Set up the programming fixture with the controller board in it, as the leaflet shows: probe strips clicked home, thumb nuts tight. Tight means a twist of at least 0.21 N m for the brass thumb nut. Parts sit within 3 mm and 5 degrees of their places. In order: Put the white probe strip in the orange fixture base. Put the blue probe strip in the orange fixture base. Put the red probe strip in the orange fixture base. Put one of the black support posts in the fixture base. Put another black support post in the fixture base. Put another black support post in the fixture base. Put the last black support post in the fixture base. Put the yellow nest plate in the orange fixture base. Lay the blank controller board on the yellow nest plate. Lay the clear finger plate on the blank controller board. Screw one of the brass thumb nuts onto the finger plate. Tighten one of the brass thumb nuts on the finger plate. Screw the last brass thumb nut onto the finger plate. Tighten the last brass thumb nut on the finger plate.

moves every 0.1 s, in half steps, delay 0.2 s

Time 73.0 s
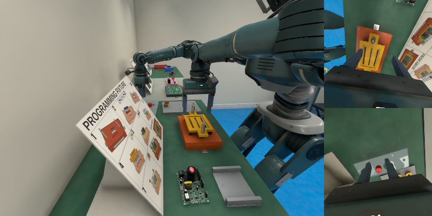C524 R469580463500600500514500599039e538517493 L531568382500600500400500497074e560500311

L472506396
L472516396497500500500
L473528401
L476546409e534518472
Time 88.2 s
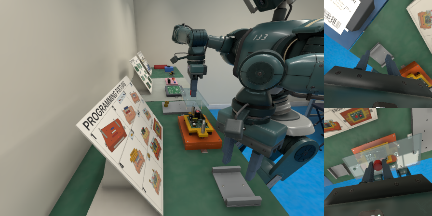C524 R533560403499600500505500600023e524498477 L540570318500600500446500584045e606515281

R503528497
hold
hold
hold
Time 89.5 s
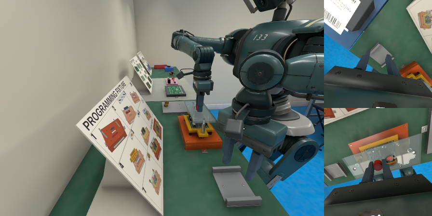C524 R536572400499600500503500600023e523504474 L540570318500600500446500584045e606515281

R500510500
R500508500
R500508500
R500508500
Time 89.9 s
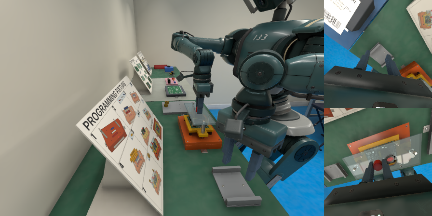C524 R536574400499600500503500600023e523505473 L540570318500600500446500584045e606515281

R500510500
hold
R500500500
hold
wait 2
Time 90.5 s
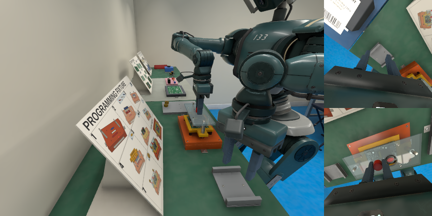C524 R536574400499600500504500600023e522506473 L540570318500600500446500584045e606515281

hold
hold
R501496501
R503494503499500501500
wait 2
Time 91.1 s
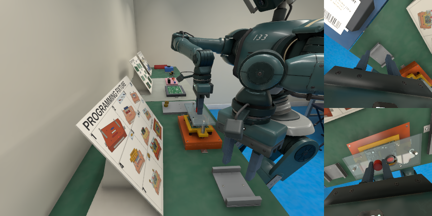C524 R536574400499600499503501600023e523505474 L540570318500600500446500584045e606515281

R500498500
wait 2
R500504500
R500508500
R499508499
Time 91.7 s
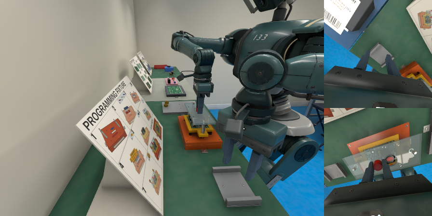C524 R536574400499600499504501600023e523505474 L540570318500600500446500584045e606515281

R499510499500500500500
hold
hold
hold
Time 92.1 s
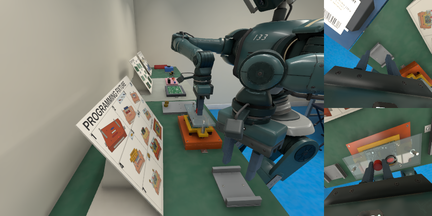C524 R536576400499600499503501600023e522506473 L540570318500600500446500584045e606515281

R500500500500500500511
hold
hold
hold
R500488500
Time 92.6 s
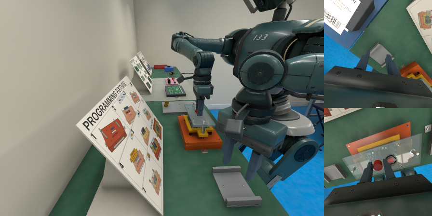C524 R536576400499600500504501600034e522506473 L540570318500600500446500584045e606515281

R500468500
R499458504
R498462510500502500500
R488474528500510500500
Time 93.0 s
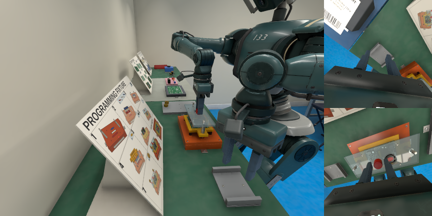C524 R536572400499600499503501600034e523504474 L540570318500600500446500584045e606515281

R475486558500518500500
R468494579500522500506
R462500590500526500500
R460504591500528500500
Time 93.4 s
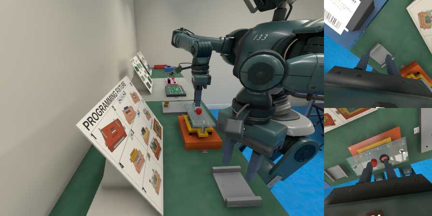C524 R532566409499600499513501599034e524501487 L540570318500600500446500584045e606515281

R460504594501528499500
R460506594501528499500e537500584
R460506591501528501500
R460508591501526501500
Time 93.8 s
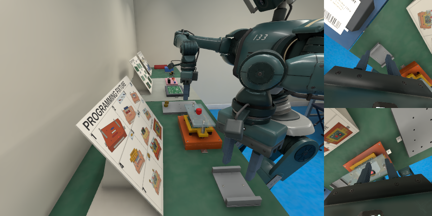C524 R525567427499600499530501595040e529502502 L540570318500600500446500584045e606515281

R459510593501526499500
R460516591501528499500
R460522588500528500500
R460530588500528500500
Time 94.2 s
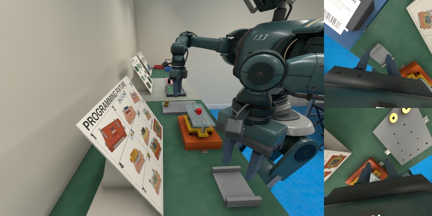C524 R514569450499600500551500586040e540505522 L540570318500600500446500584045e606515281

R463540586500528500500e538516539
R466554574501526501500
R471568559501526501500
R482572539501524499500
